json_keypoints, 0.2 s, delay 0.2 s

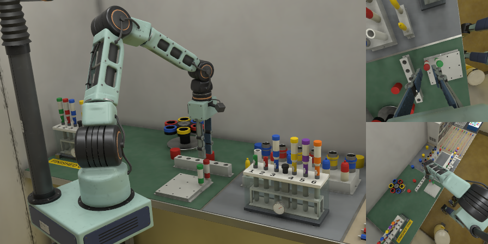R 506 115 988, -1 0 -100, -96 -28 1, 32. Base. Camera -589 -1055 1640, 62 72 -32, 74 -67 -7
{"arm": {"points": [508.0, 115.2, 1107.5, 531.4, 122.1, 987.1, 481.1, 107.3, 987.9]}, "base": [0.0, 0.0, 0.000]}

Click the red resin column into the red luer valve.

{"arm": {"points": [507.4, 114.5, 1100.5, 531.3, 121.8, 980.3, 481.0, 107.0, 980.8]}, "base": [0.1, 0.1, 0.000]}
